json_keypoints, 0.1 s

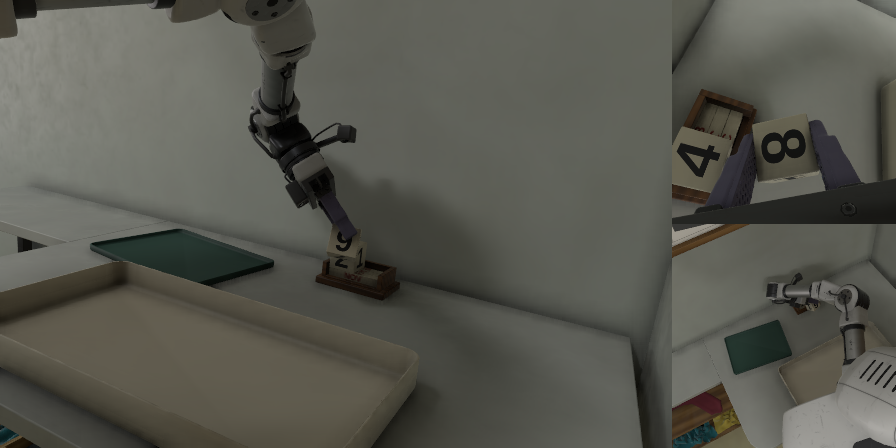R 840 -67 103, 8 -70 -71, -76 -50 42, 44. Base. Camera 203 -515 299, 78 58 -23, 61 -79 10
{"arm": {"points": [830.8, 16.8, 188.2, 864.3, -51.2, 89.8, 815.5, -83.6, 116.6]}, "base": [0.0, 0.0, 0.000]}

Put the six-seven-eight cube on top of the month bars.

{"arm": {"points": [846.3, -18.9, 188.6, 885.4, -94.3, 99.5, 833.2, -110.9, 107.8]}, "base": [-0.2, -0.1, 0.000]}
